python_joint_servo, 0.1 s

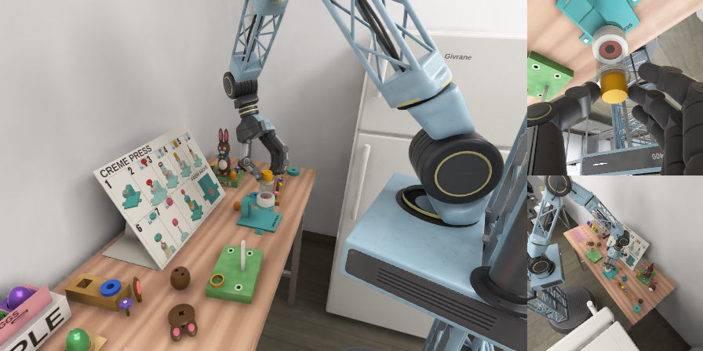R joints -22 34 -36 114 20 66 88, 527 -43 191, -44 7 -90, -38 -92 11, 33, tips 0 -30 177, 30 35 178, 0 26 179, -30 35 178. Torso joints 581. Base. Camera 54 672 603, 50 -74 -45, -82 -57 3
arm.servo_j([-0.389, 0.601, -0.625, 1.992, 0.342, 1.147, 1.544])
arm.gripper.move(0.033)
arm.move_thumb(0.000, -0.030, 0.177)
arm.move_index(0.030, 0.035, 0.178)
arm.move_middle(0.000, 0.026, 0.179)
arm.move_ring(-0.030, 0.035, 0.178)
torso.move(0.581)
base.move(0.000, 0.000, 0.000)

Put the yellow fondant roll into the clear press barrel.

arm.servo_j([-0.384, 0.596, -0.630, 1.982, 0.334, 1.162, 1.542])
arm.gripper.move(0.037)
arm.move_thumb(0.000, -0.033, 0.177)
arm.move_index(0.030, 0.039, 0.178)
arm.move_middle(0.000, 0.029, 0.179)
arm.move_ring(-0.030, 0.039, 0.178)
